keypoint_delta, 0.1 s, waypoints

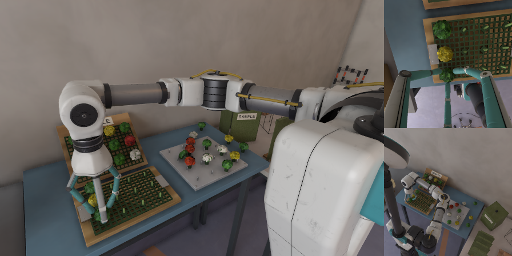R -209 470 397, 0 100 0, 100 0 -1, 37, tips 0 -25 197, 21 10 198, -24 13 198. Base. Camera 1345, 3 47 88, 100 -6 0

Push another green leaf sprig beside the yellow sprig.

R500491499504500500495499500t500501500i500500500m501500500 B500499500
